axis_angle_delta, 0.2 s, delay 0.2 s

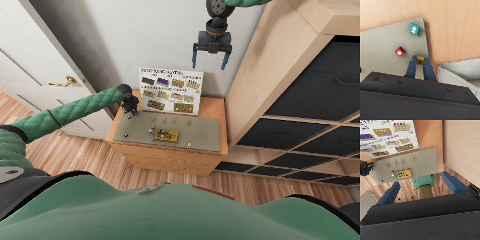R 637 -61 460, 0 0 -100, 0 -100 0, 110. L 664 391 30, 0 0 -100, 90 -44 0, 18. Camera 134 10 803, 54 5 -84, 10 -100 0

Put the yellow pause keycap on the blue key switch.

right position: 0.0 0.0 0.0; rotation: 0.65 -0.76 -0.01 0.1
left position: -2.2 -4.0 3.7; rotation: -0.04 0.01 1.00 3.8; gripper: 1.5
